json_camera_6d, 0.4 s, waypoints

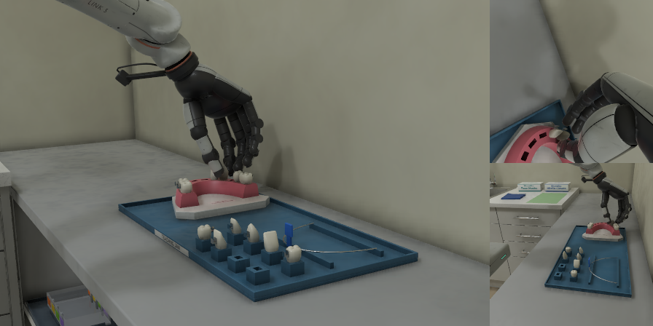R -38 5 1204, 25 96 -9, 57 -7 82, 24, tips 21 43 177, 30 90 178, 6 86 178, -18 87 172, -39 87 155. Base. Camera 1159, -2 -98 -19
{"arm": {"position": [-0.038, 0.005, 1.204], "rotation": [-0.786, 0.256, 0.562, 0.566, -0.065, 0.822], "gripper": 0.024, "thumb": [0.021, 0.043, 0.177], "index": [0.030, 0.090, 0.178], "middle": [0.006, 0.086, 0.178], "ring": [-0.018, 0.087, 0.172], "little": [-0.039, 0.087, 0.155]}, "base": [0.000, 0.000, 0.000]}

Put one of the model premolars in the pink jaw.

{"arm": {"position": [-0.038, 0.003, 1.202], "rotation": [-0.786, 0.256, 0.563, 0.566, -0.066, 0.821], "gripper": 0.026, "thumb": [0.022, 0.044, 0.177], "index": [0.030, 0.090, 0.178], "middle": [0.006, 0.090, 0.178], "ring": [-0.018, 0.091, 0.172], "little": [-0.039, 0.093, 0.155]}, "base": [0.000, 0.000, 0.000]}
